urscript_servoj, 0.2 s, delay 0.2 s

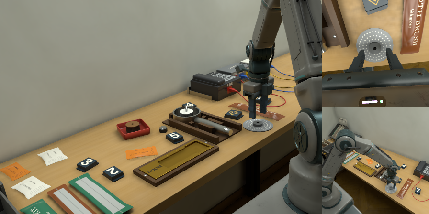R joints 35 32 -2 108 1 40 -38, 451 -295 50, 0 -1 -100, 0 -100 1, 50. Torso joints 480. Camera -254 667 571, 74 -56 -38, -63 -77 -8
servoj([0.6195, 0.5520, -0.0342, 1.8801, 0.0239, 0.7030, -0.6676])
rq_move(139)
set_torso([0.480])

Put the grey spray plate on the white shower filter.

servoj([0.6189, 0.5676, -0.0356, 1.8842, 0.0230, 0.6829, -0.6658])
